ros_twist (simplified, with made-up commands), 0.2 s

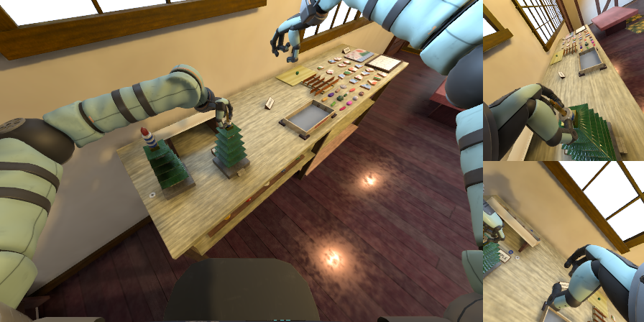R 661 -121 394, 0 0 -100, 81 58 0, 22, tips 14 16 91, 14 63 92, 5 36 62. L 570 45 233, -8 -23 -97, -94 34 0, 13, tips 14 -21 91, 15 -56 92, 6 -38 53. Base. Head 0 46. Camera 142 0 596, 60 0 -80, 0 -100 0

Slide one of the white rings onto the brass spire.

right_twist: {linear: {x: 0.004, y: -0.122, z: 0.003}, angular: {x: 0.00, y: 0.00, z: -0.62}}
right_gripper: {position: 0.022}
right_thumb: {thumb_x: 0.000, thumb_y: 0.000, thumb_z: 0.000}
right_index: {index_x: 0.000, index_y: 0.000, index_z: 0.000}
right_middle: {middle_x: 0.000, middle_y: 0.000, middle_z: 0.000}
left_twist: {linear: {x: 0.002, y: 0.000, z: 0.026}, angular: {x: 0.00, y: 0.00, z: 0.00}}
left_gripper: {position: 0.020}
left_thumb: {thumb_x: -0.005, thumb_y: 0.023, thumb_z: 0.004}
left_index: {index_x: -0.005, index_y: -0.034, index_z: 0.000}
left_middle: {middle_x: 0.000, middle_y: 0.003, middle_z: 0.009}
cmd_vel: {linear: {x: 0.000, y: 0.000}, angular: {z: 0.00}}
head: {pan: 0.00, tilt: 0.00}
